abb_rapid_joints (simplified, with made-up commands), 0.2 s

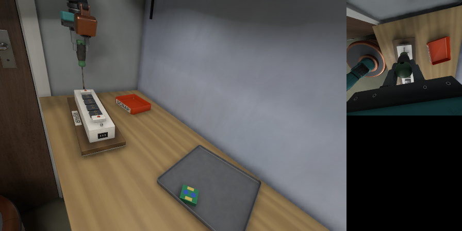R joints -38 0 89 0 91 109, 527 362 267, 0 0 -100, 95 32 0, 33. Camera 584 -435 389, 43 78 -45, 90 -39 19
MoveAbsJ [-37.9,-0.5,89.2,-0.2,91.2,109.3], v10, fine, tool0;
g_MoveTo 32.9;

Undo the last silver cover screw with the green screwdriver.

MoveAbsJ [-37.9,-0.5,89.4,-0.2,90.9,72.4], v10, fine, tool0;
g_MoveTo 0.4;
